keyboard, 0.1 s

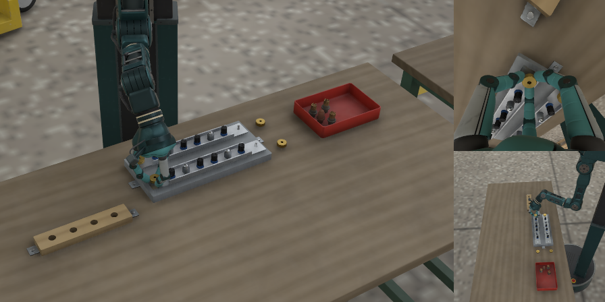R -127 1187 1370, 0 100 1, -54 -1 84, 19, tips 0 -18 152, 16 9 152, -15 9 152. Base. Camera 1229, 2 63 78, 100 -4 0

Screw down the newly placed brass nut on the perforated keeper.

> a1 q1 x13 thumb 0 -4 1 index 5 2 2 middle -5 2 2
